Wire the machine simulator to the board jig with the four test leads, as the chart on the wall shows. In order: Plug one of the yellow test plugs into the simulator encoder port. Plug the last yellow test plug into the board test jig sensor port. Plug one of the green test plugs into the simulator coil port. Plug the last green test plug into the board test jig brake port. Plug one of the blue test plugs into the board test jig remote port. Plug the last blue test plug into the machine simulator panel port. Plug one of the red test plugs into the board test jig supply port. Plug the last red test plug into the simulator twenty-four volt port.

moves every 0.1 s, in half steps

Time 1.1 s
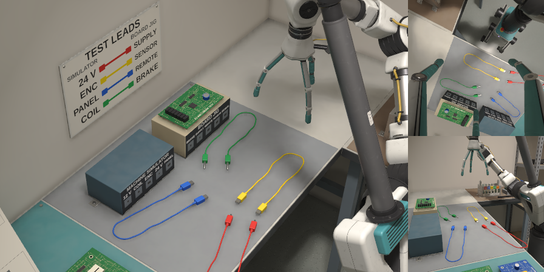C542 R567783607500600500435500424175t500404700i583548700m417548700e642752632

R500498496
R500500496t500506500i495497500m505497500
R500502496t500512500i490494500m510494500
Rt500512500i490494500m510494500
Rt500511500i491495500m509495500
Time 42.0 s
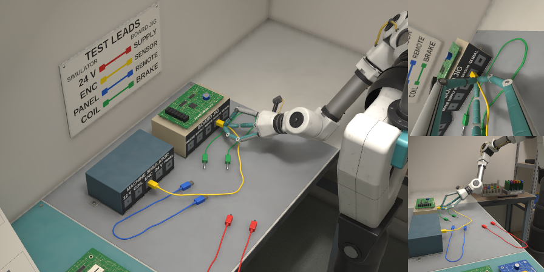C542 R527841645430548552539588471000t500497696i506506699m496505699e640744624

hold
R473484523
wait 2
R485490513
R494494506t500525487i456472473
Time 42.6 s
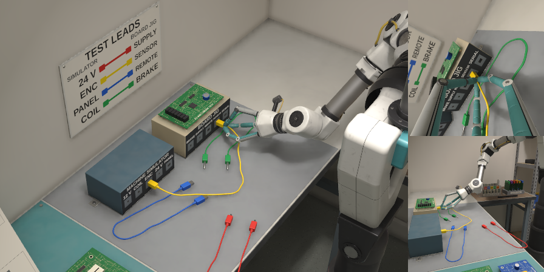C542 R527841646430548552539588471000t500499695i505506699m498506699e640744624

R502500498t500515493i469478482m530478481
R508502492t500497500i492492495m506492494
R508500490t500486504i508502501m489503500e502498500
R508494490t500491504i505501501m492502500
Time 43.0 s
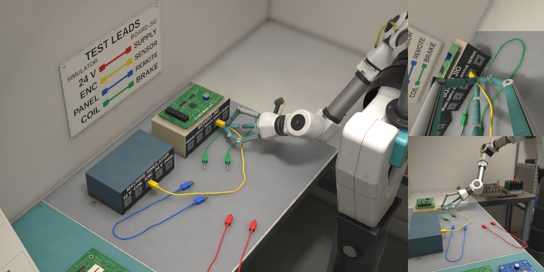C542 R528841645429547553537589472000t500496695i506505699m496506699e640745624

R511478483500492498500t500484505i510504501m487504500
R515462479498484496500t500489501i510505500m489505500
R515456479498468490500t500492500i507504500m493504500
R511460479497454482500t500498500
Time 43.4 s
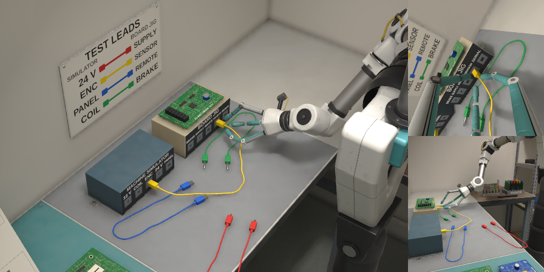C542 R530837642426549546542587475030t500478700i518510699m481511699e645739624

R505466482501446474500
R503470480505444470500
R499474478509442470500
R497478480511442471500
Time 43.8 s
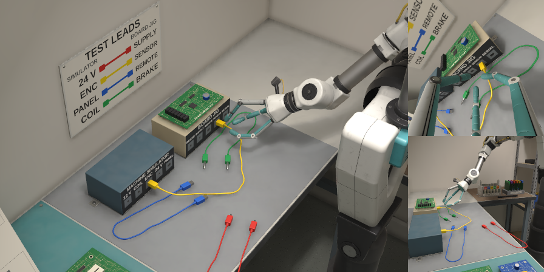C542 R530833637424561522561579494030t500478700i518511699m481511699e653729624

R495484482509452478500
R495486486507462486500
R495488486506468490500
R497488486504470492500
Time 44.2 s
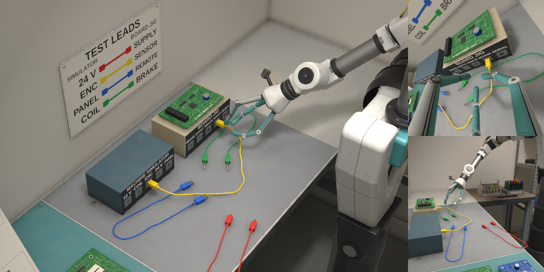C542 R530832635427568505568571516030t500478700i518511699m481511699e656730623

R493486486504466490500
R489488482505454488500e494528496
R487488483507442486500e476528503
R489492480505434486500e460528508
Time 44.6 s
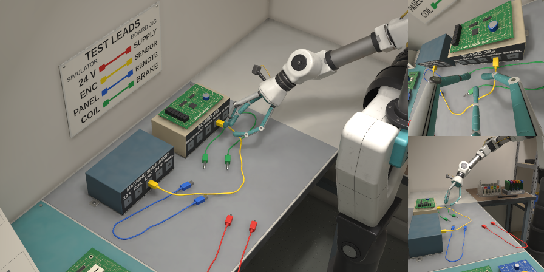C542 R530831632433574489566565536030t500478700i518511699m481511699e654734623

R489492482505430486500
R487496483503428486500
R487498483503428486500
R485500485501428486500
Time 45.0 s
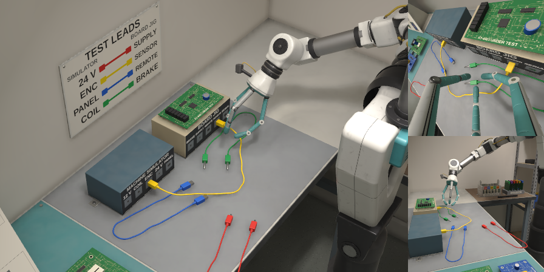C542 R529831628450579465549559564030t500478700i518511699m481511699e643739625

R485504483501428486500
R485508483499430486500
R485512483497434486500
R485518483495438484500
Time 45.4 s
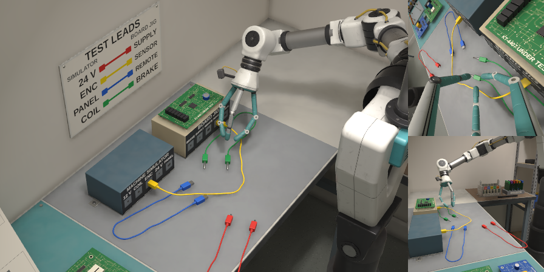C542 R527833624475582448522557579030t500478700i518511699m481511699e622743626

R487526483495448484500
R491532486497464488500
R495532488500478494500
R500522492502490498500
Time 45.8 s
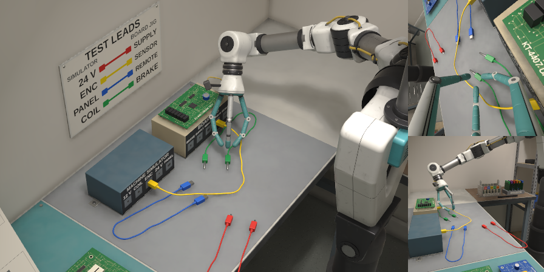C542 R527839621495582442506558581030t500478700i518511699m481511699e605747623

hold
R502500498
hold
hold
R501512488
